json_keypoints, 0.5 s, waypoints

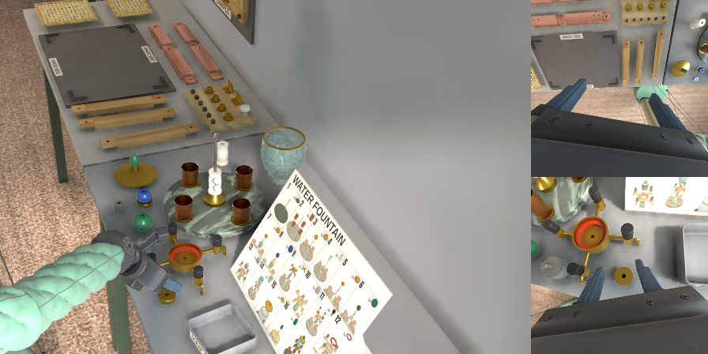R 610 -241 54, 49 41 -77, 64 -77 0, 55. L 518 636 477, 0 0 -100, 0 -100 0, 110. Base. Camera 631 -1426 1185, 12 80 -58, 99 -11 5
{"right": {"points": [550.3, -290.4, 146.1, 585.7, -212.3, 54.3, 633.5, -269.6, 54.3]}, "left": {"points": [518.6, 635.7, 597.4, 518.4, 570.7, 477.4, 518.4, 700.7, 477.4]}, "base": [0.0, 0.0, 0.000]}

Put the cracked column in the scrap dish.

{"right": {"points": [574.3, -203.3, 205.2, 610.1, -125.4, 113.3, 657.6, -183.0, 113.3]}, "left": {"points": [518.2, 635.9, 597.4, 518.1, 571.0, 477.3, 518.2, 701.0, 477.4]}, "base": [0.2, 0.5, 0.000]}
